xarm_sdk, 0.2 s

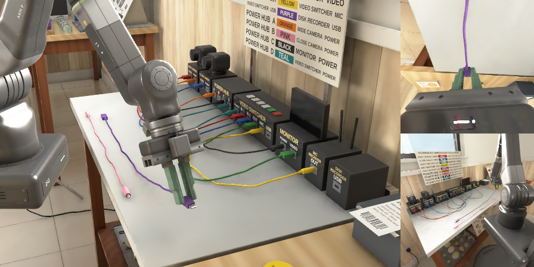R 508 -274 69, 27 -37 -89, 81 58 0, 16. Camera 549 -1052 534, -1 92 -40, 100 1 0
arm.set_servo_cartesian([508.1, -273.6, 68.8, 179.9, 27.1, 125.4])
arm.set_gripper_position(123)

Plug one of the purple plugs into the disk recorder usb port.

arm.set_servo_cartesian([541.6, -266.3, 71.4, 179.8, 27.0, 134.6])
arm.set_gripper_position(2)
